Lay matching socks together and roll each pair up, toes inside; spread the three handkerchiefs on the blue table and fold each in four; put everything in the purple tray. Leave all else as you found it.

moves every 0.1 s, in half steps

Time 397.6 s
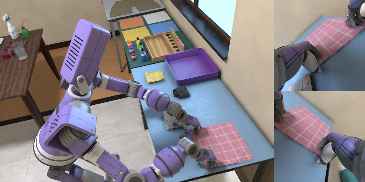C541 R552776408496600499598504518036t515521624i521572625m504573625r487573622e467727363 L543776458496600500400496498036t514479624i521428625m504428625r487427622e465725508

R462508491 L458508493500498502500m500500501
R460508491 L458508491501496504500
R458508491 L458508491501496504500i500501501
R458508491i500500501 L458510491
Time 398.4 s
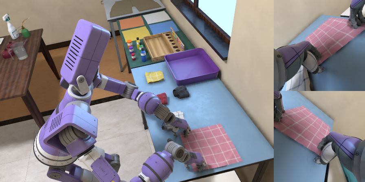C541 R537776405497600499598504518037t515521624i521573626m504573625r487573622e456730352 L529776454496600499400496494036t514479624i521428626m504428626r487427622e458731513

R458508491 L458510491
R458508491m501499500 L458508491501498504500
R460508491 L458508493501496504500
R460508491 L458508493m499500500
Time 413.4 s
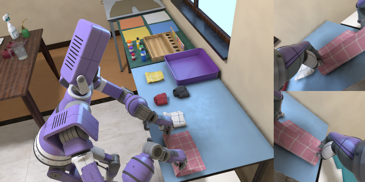C541 R519761401506600501598494520000t515541624i521554626m505554625r487548622e444725338 L510761450505600501401505485000t515458624i522447626m504447625r487451622e451739510

R536502506497500515500 L536504506499500514500e525484493
R536508508497500517500 L536508508497500517500
R536512508497500517500 L536510508497500517500
R534514506497500517500 L534514506497500517500
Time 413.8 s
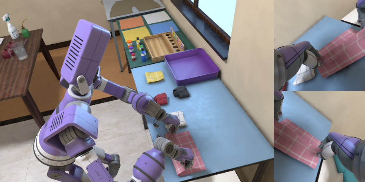C541 R526762402494600499598506520000t515541624i521554626m505554625r487548622e453726345 L517762451493600499401493485000t515458624i522447626m504447625r487451622e455735508

R534516506497500517500 L534518506497500517500
R532518507497500517500 L532518507497500517500
R532518507497500515500 L532518507497500517500i498509496
R529518505497500515500 L530518507499500514500
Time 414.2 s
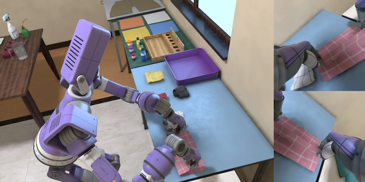C541 R532765404482598496596519520000t515541624i521554626m505554625r487548622e461726352 L523766452480598497403480485000t515458624i522447626m504447625r487451622e459733505

R525520506497500515500 L525520506499500514500
R519516503498500511500 L519516503498500511500
R513510502497500507500 L513510504499500506500
hold
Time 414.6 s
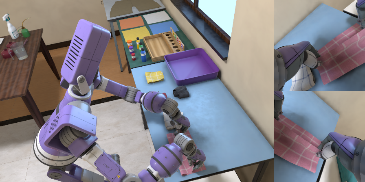C541 R536769404473596494594527520000t515542624i521554626m505554625r487548622e466725358 L527769453472596496405472485000t514457623i521446626m504447625r487451622e462731502

R502502500 L502502500
hold
hold
hold
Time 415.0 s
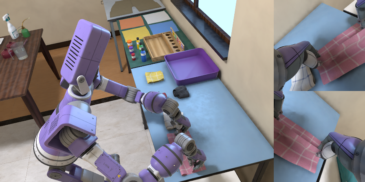C541 R536769404473596494594527520000t515542624i521554626m505554625r487548622e466725358 L528769453472596496405472485000t514457623i521446626m504447625r487451622e462730502

R509504503501500504500 L507504503499500504500
R517510503499500508500 L513508504499500508500
R523512504498500511500 L519510503497500509500
R521512502497500509500 L519510503497500509500
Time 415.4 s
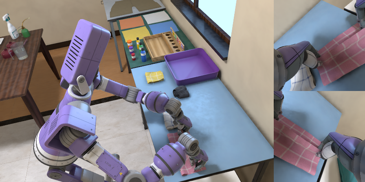C541 R538770405470595494593531520000t515542624i521554626m505554625r487548622e469724362 L529770454469595495406469485000t514457623i521446626m504447625r487451622e464729500

R517508503499500506500 L515508503499500506500
R513506502501500504500 L511506502501500504500
R509504503501500504500 L511504502500500502500
R509504503498500502500 L508504501499500504500
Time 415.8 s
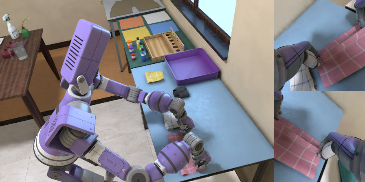C541 R541772405465593493591536519000t515542624i521554626m505554625r487548622e472723366 L532772454465593495408464486000t514457623i521446626m504447625r487451622e466727498

R509504503498500502500 L508504501
R509504503 L508504501500500502500
R506502501500500502500 L506502501
hold
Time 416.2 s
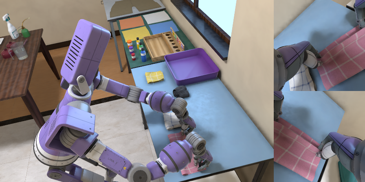C541 R543773406463593493591537519000t515542624i521554626m505554625r487548622e474722368 L534773454463593494408463486000t514457623i521446626m504447625r487451622e467726496

hold
hold
hold
R502502500 L502502502
R504504499 L504504501
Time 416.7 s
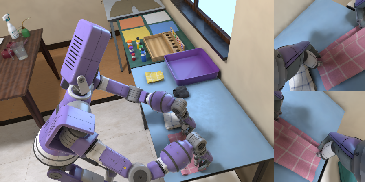C541 R543773406463593493591537519000t515542624i521554626m505554625r487548622e474722368 L534773455463593494408463486000t514457623i521446626m504447625r487451622e467726496

R504506501498500500500 L507506503
R504506501498500498500 L507506503
R504502501501500494500t501509497i500493497m500498499r500502500 L504504501501500494500t502492497i500507497m500501499r500498500
R504500501502500487500t501502499i500498499m499501500r500506500 L504500501502500487500t501500500i500501499m500499500r500494500
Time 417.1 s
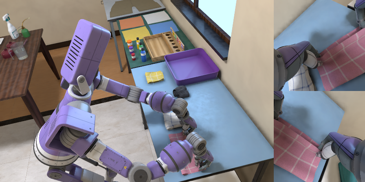C541 R544774406466594493592535519000t515542624i521554626m505554625r487548622e474722368 L535774455466594495407465486000t514457623i521446626m504446625r487451622e467726496

R504500499503500483500t500493500i500505499m499505500r500509500 L504500501501500484500t501508501i500495500m500494501r500490500
R504500501503500483500t500495500i500501499m500502500 L504498501501500484500t501506501i499497500m500497501r500493500
R504500499503500483500t500489500i500508499m500507500r500510500 L504500499503500483500t501511501i499492500m500493500r500492500
R504500501503500483500t500496500i500503500m500503500r500505500 L504500499503500483500t500504501i500498500m500498500r500497500
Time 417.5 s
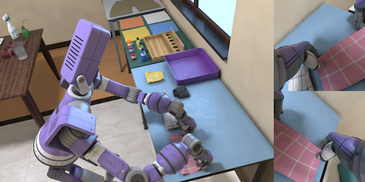C541 R546774406477597495595523520010t515534624i521559625m504559625r487559622e470725365 L537774455477597496404477485010t515466624i521440625m504441625r487441622e464728499

R504500499503500483500t500493500i500507500m500507500r500508500 L504500501503500483500t500507500i500494500m500494500r500493500
R504500501505500483500t500497500i500503500m500503500r500503500 L502500502501500484500t500501500i500499500m500498500r500497500e491506516
R504500501505500483500t500494500i500506500m500506500r500506500 L504500499501500484500t500506500i500494500m500494500r500493500
R502500502503500485500t500497500i500503500m500503500r500503500 L504500501501500484500t500501500i500499500m500499500r500499500
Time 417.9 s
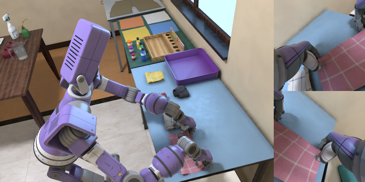C541 R547774407489599498597511520021t515529624i521565625m504565625r487565622e466727362 L538774455489599498402489485020t515470625i521436625m504436625r487435622e462730502

R502500500503500485500t500494500i500506500m500506500r500506500 L504500499503500485500t500506500i500493500m500494500r500494500
R504500501503500483500t500497500i500503500m500503500r500503500 L504500501503500485500t500501500i500499500m500499500r500499500
R504500501503500483500t500494500i500506500m500506500r500506500 L504500499503500483500t500507500i500493500m500493500r500494500
R502498502503500485500t500497500i500503500m500503500r500503500 L502498502501500484500t500502500i500499500m500499500r500499500
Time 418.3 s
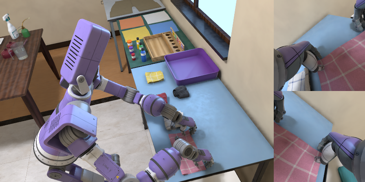C541 R548774407501600500598499521031t515524624i521570625m504570625r487571622e463729359 L539774455500600500401500485029t515475625i521431626m504431625r487431622e460732503

R502484500502500487500t500495500i500504500m500504500r500504500e493498485 L502484500502500487500t500506500i500494500m500494500r500494500
R504468499m500503500 L502470502501500494500t500501500i500499500m500499500r500499500
R504458501501500496500t501496500i500504500m500504500r500504500 L504460501501500496500t500505500i500495500m500495500r500495500
R502460502501500496500 L502458502499500496500t500501500i500499500m500499500r500499500
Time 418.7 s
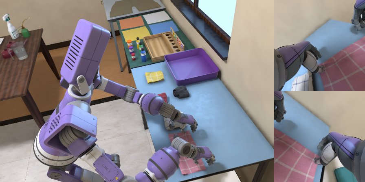C541 R549767407506600501598494520040t515520624i521574625m504575625r487575622e462728357 L540767456506600501401506485036t515479625i521427626m504427625r487427622e460732505

R498464500 L498462500t500504500i500496500m500496500r500496500
R495468497t500498500i500501500m500501500 L496466499t500502500i500499500m500499500r500499500
R494470499 L496470499t500503500i500497500m500497500r500497500
R494470499 L494472499
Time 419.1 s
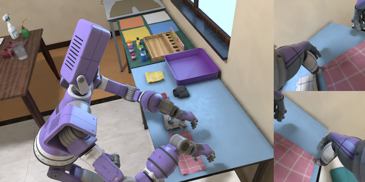C541 R548760407507600501598493520043t515518624i521576625m504576625r487576622e462726355 L539761455506600500401506485042t515481625i521425626m504425626r487424622e461731505

R496482499 L496482499
R498494498
hold
hold
Rt500501500 L496500499502504500500
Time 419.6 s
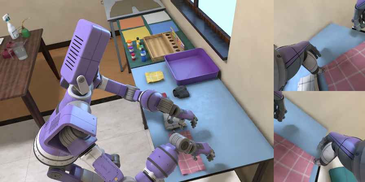C541 R548759407507600501598493520043t515517624i521576625m504576625r487576622e463725355 L539759455506600500401506485044t515482625i521424626m504424626r487423622e461730506

R496500499i500499500m500499500r500499500 L491500497502510500500
R493500497500502502500t500504500 L487502496500518500500e496498523
R489500496501502504500t500502500m500498500r500498500 L483502495500524500500t500501500
R487502496499502504500t500502500m500499500 L481500495500528500500
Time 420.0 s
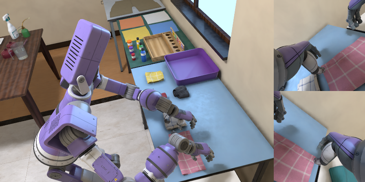C541 R546759406506600501598494520040t515520624i521575625m504575625r487575622e462726354 L536759455507600501400507496044t515482625i521424626m504424626r487423622e460730509

R485502495499502504500t500506500i500496500m500498500r500498500 L478500492500530502500
R485502497t500499500i500500501m501500500 L478502492500532502500
R485502497501502504500t500503500i500498500m500498500r500497500 L478504492500532502500i500499500m500499500r500499500
R485502497499502504500t500500501i500499500m500498500 L481504493500530500500
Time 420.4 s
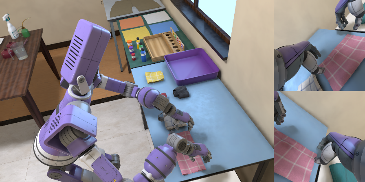C541 R543759406504600501598496519036t515522624i521573625m504574625r487573622e461726353 L532759453506600500401506515044t514483625i521424626m504424626r487423622e458730514

R483502497499502504500t500502500m500499500r500497500 L482504491500530500500t501501500
R483504497499502504500t500506499i500496499m500498499 L482504489500532502500
R483504497501502504500t500502500i500496500m500496500r500498500 L482504489500532502500
R484504499501502504500t500502500i500499500m500499500 L484504491500530502500
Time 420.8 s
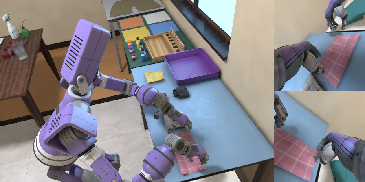C541 R540760405500600500599500517029t515526624i521569625m504571625r487570622e460726352 L528760451505600499408505539046t515484625i521423626m504423626r487422622e457729518

R482504499499502504500t500499501m500500501r500498500 L484504489500530502500
R482504501499502504500i500501500m500501500 L486504488500530502500
R480506502t500504499i500497500m500498500r500498500 L486506488498532500500t500501500i500499500m500499500r500499500
R480506502501502504500t500502500i500499500 L486506488500532500500
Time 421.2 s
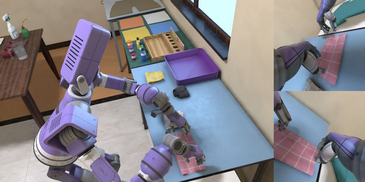C541 R536761405498600500599502516029t515526624i521570625m504570625r487568622e458727351 L525761448504600498419504559046t515484625i521423626m504423626r487422622e457728521

R480506502499504504500t500503500i500496500m500495500r500497500 L485506486500530502500e508486509
R482504501t500499500i500501500m500501500 L489506486500530502500
R482506503499502504500t500504499i500497500m500499500r500497500 L489506486500530502500t500501500
R478506504501502504500t500501500i500499500m500498500 L489506484500532500500
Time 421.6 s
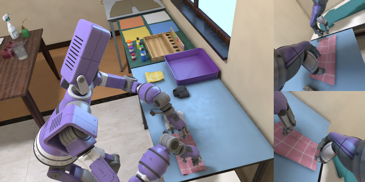C541 R532762405496600499599504514025t515528624i521568625m504568625r487565622e457727350 L523763446503600498432503573048t515484625i521422626m504422626r487421622e459725522

R477508506501504504500t500503500i500496500m500495500r500498500 L489506482500530500500i500499500m500499500r500499500
R473508507i500496500m500495500 L488510480500530502500
R469510510499504504500t500502500i500499500m500500499r500498500 L488510476500530502500t500501500
R469512508499504504500t499500500i500499500m500499500 L490510475500530500500i500499500r500499500
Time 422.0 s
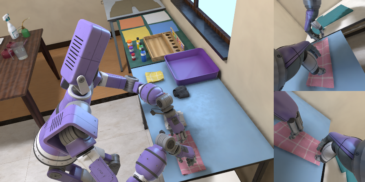C541 R526764406493600499599507511017t516531624i521563625m504563625r487563622e454729350 L520764441502600498452503588049t515485625i521421626m504421626r487421622e461724520

R471514507501504504500r500498500e489504496 L490512477502532500500t500501500i500499500m500499500
R473514507500504502500t500504499i500497499m500498500e489502494 L491516481502532500500
R479516506500504502500t500503500i500496500m500497500r500498500 L493516483500530502500t500501500i500499500r500499500
R485520505499504504500t500501500i500499500m499500500 L496520489500528502500
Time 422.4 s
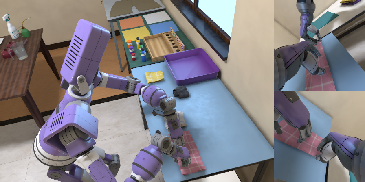C541 R520767408491600500599509508013t515533624i521561625m504562625r487561622e452730349 L518767437501600498473502596051t515486625i521420626m504420626r487420622e463724515

R492522501t500505499i500498500m500499500 L499520492500522500500
R496526501500502502500t500501500i500499500m500498500 L500526498500512500500
R498530500t500503500m500499500 L498530500
R500526500t500498501m500499500 L498528500
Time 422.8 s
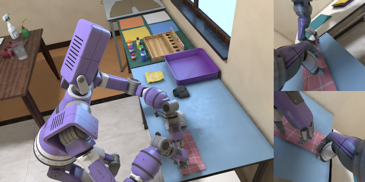C541 R519771408489599500599511507010t515535623i521560625m504561625r487560622e451731350 L518772436500600498483502598051t515486625i521420626m504420626r487419622e464725513

R500520500t500501500i500499500 L500518500
R500510500t501507498i500496499m500497499r500496500 L502510500
Rt500501500i500501500m501500500r500497500
Rt500504499i500499500m500499500r500496500
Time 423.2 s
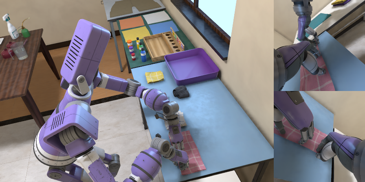C541 R519774408489599500599511506004t516539623i521558624m504559624r487557622e450732350 L518775436501600498483502598051t515486625i521420626m504420626r487419622e463725512

Rt499495502i500502501r500503500
hold
R500502500
R500506500t500498500 L498506500
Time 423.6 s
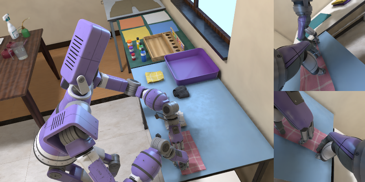C541 R519774408489599500599511506009t515535625i521559625m504559625r487560622e450732350 L518775436501600498483502598051t515486625i521420626m504420626r487419622e463725512

R500512498 L498512500500502500500
R500512498 L498512500
R500510500 L500512500
R498510500498500500500 L500510502
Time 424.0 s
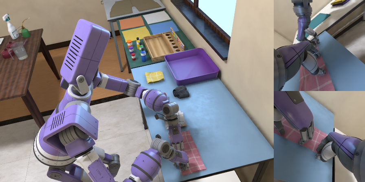C541 R519776408490600500599510507010t515534624i521559625m504559625r487560622e449733350 L518776436501600498483502599052t515487624i521420626m504420626r487419622e463726512

R498508498 L500508502
hold
Ri500502501 L500506502
Lm501499500
Ri500503501
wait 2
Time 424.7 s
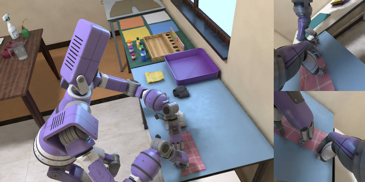C541 R519776408490600499599510507009t515534624i521558625m504559625r487560622e449733350 L518776436501600499483501599052t515487624i521420626m505419625r487419622e463726512

R500500498 L500500502
R500492498i500504501 L502492502502500502500t500499500i500501500r500502500
R502480500500502502500i500503501 L503480506504498501500m499501500r500501500
R505472503500504502500i500501500 L505470507504498501500t500497500i500503500m499503500r500502500
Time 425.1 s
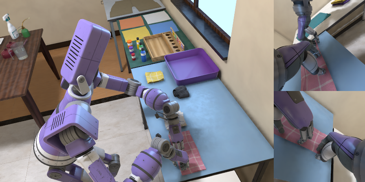C541 R519774408489599499599511506011t515534624i521562626m504559625r487560622e450732350 L518774437500600500483500599051t515486624i521420626m504419625r487421622e464725512

R507478507500506500500i500498499 L507476515506500501500t500496500m500502500r500505500
R512490508500506498500 L512486522509502503500t500491499i500505499m500503499
R518498511499508496500 L516496532509502503500t500499500i500502500m500502500r500502500
R525500514499508496500 L521496539509502503500t500498500i500502500r500502500
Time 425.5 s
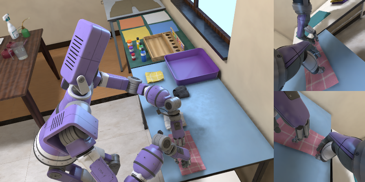C541 R522771410491600500600509501010t515534624i521560625m504559625r487560622e452733353 L520771442499600506484494598042t515480624i521425625m504423625r487425622e466722513

R527500517499508496500 L523498547510502500500t500495500i500504500m500503500
R529500517499508496500 L523498549510502500500t500496500m500504500r500504500
R529500517499508496500 L525498546508502501500m500505500
R527500515499508496500 L522498543509502503500t500498500m500501500r500504500
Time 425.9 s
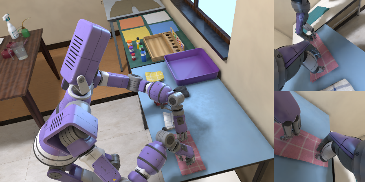C541 R528771413493600500600507495010t515534624i521560625m504559625r487560622e456734358 L525770452498599512485487598034t515477624i521428625m504427625r487428622e467719515

R521500515499508496500 L518500535511502502500t500493499i500504500m500502500
R516502509499508496500 L513502526511502502500t500498500i500503500m500504500r500502500
R509510506502506498500 L506510513t500498500i500501500m500502500
R504516501502504498500 L503518506504500499500t500502500i500501500m500502500
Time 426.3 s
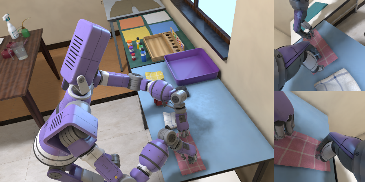C541 R531772415495600500599505490010t515534624i521560625m504559625r487560622e458735362 L527771457497598518486482597028t515473624i521431625m504430625r487431622e469716514

R500520500 L500520502502500500500t500499500
R498518500 L500518500t500494499i500504500m500502500
Lt500499500i500499500m500501500
Lt500502500i500499500m500501500
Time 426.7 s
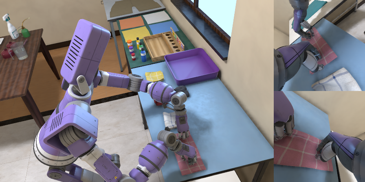C541 R531775415496600500599504490010t515534624i521560625m504559625r487560622e457736363 L527774457497598519487481597024t515471624i521433625m504431625r487431622e468718513

R500500500 L500500500t500504501
hold
R500502500 L500502500
R500508500 L500510500
R500516500 L500516500
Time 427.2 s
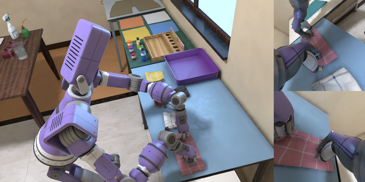C541 R531776415496600500599504490010t515534624i521560625m504559625r487560622e457736363 L527775457497598519486481597028t515474625i521431625m504431625r487431622e468718513

R500514500 L500516502
R498512500m500501501 Li500499501
Ri500501501 L499510504i500498501
R500508500 L499508504m500498501
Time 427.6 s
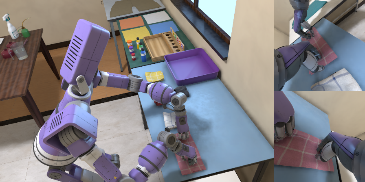C541 R532776415497600501599503490010t515534624i521559625m504558625r487560622e457736363 L527775457497598518486482597026t515475625i521434625m504433625r487431622e468718513

R502504500498496500500m500502501 L492506503504494499500i500497501
R506502499498490500500 L488504500504488499500i500496502m500498501
R508502501500484500500i501502501 L484504499502486500500m500498501
R508504501500482500500i501503501m500502501 L481506497500484502500
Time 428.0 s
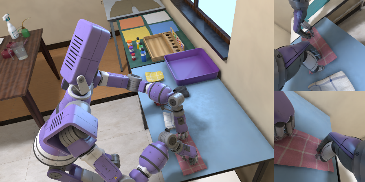C541 R533776415497600500600503497010t515534624i521558625m504559625r487560622e457735362 L525775457497598518479481596027t515475625i520433626m504431626r487431622e467719515

R508506501500482500500 L479508498500482502500i501496501m500499500
R510506500500480500500i500503501 L479508496502480502500
R510506500500478502500 L479506496502478502500i501495501
R508506501500478502500i500504502 L477508494500478502500i501495500
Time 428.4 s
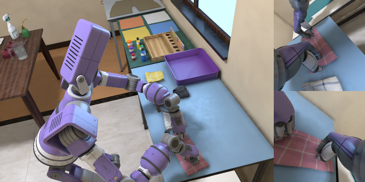C541 R535776416497600499599503512010t515534624i521558625m504559625r487560622e458734360 L521775455493598518465481592028t515475625i521433626m504431625r487431622e464721518

R508506501500478502500m500502501 L474508492500478500500i501495500m500501500
R509506503500476500500 L474508490502476500500i501495500
R509506503500474500500i500505501 L474506488502476502500
R509506503500474502500i500505501 L476506488500476502500i501495501
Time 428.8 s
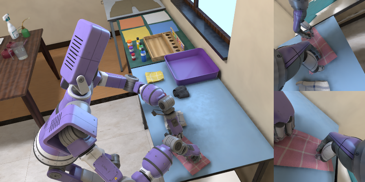C541 R536776416497600499596503528010t515534624i521558626m504560626r487560622e459732358 L516775453491598516450481585028t515475625i521431625m504432625r487431622e461724521

R509506503500474502500i500506501 L473508486500474502500
R507506505500474500500 L473508485500472502500
R505506505500472500500i501505501 L471508485502472502500i500496501
R505506507500472502500 L471506483502472502500
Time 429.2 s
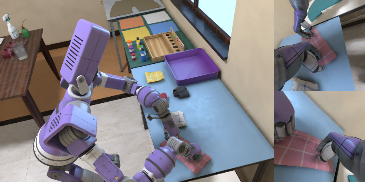C541 R538776417498600498589503546011t515534624i521560626m504560626r487560622e461729357 L511775450488598514435482574028t515475625i521431625m504432625r487431622e458727521

R505506507500472502500 L472506481502472502500
R503506508500472502500m500501500 L472506481500472502500
R503506508498470500500 L474506478500472502500
R501506508498470500500 L473508476500472502500i500497501
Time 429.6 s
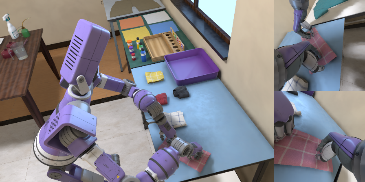C541 R539776419498600497577503563011t515534624i521560626m504561626r487560622e463727357 L506775445485598511421482559028t515475625i521431625m504432625r487431622e455731519

R500506510500472502500m499500500 L473506476502472502500
R499506508500472502500i500503500m500499500 L473506476502470502500
R498506511500472502500 L475506476502472502500i501498501
R496506511500472500500 L475506474500472502500
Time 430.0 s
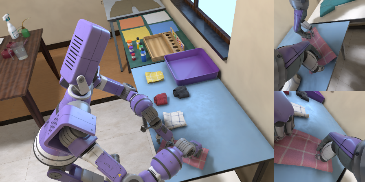C541 R538776421498600497564503577011t515534624i521560625m504559625r487560622e466725359 L501775440483598508411481542028t515475625i521431626m504432625r487431622e454735514

R496506511500472500500 L477506474500472502500
R494506511500472502500 L477506474500472502500
R494506511498472502500i501502501 L479506475502474500500
R494506511498474502500 L481506475502476500500
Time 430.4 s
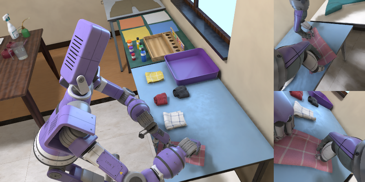C541 R538776423499600496547504588011t515534624i521560625m504559625r487560622e468724361 L497775435483598504405482524028t515475625i521431626m504432625r487431622e452738507

R492506510500474500500 L483506475500476502500
R492506510500476500500 L484506477500476502500
R490506510500476502500 L484504477500476502500
R490506510498476502500i500502501 L484504477502478502500i500498500
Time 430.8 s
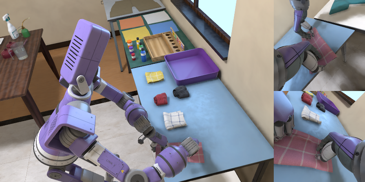C541 R536776425499600497534503594010t515534624i521560625m504559625r487560622e470723363 L495775430482598501402482510028t515475625i521431626m504432625r487431622e451741500

R489506508498478502500 L488506478502478502500
R489506508500480500500m500501500 L488506480500480502500
R489506508500480500500 L488504480500482502500
R489506508498480502500 L489504482500482502500
